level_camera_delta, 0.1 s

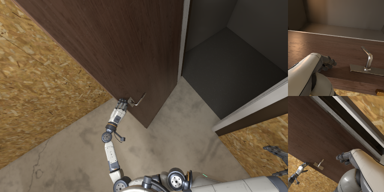R 467 852 -38, -100 5 4, 5 4 100, 96, tips 15 -12 123, 21 106 124, 4 106 125, -13 107 122, -28 104 102. L -309 885 281, -21 57 79, -75 42 -51, 90, tips 15 6 124, 21 -99 126, 4 -99 125, -13 -100 122, -28 -99 105. Camera 2007, -16 92 36, 99 17 0

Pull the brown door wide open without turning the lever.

R500500500t500500500i500500500r500500500 L474504519501485491499t500500500m500500500r500501500l500500500
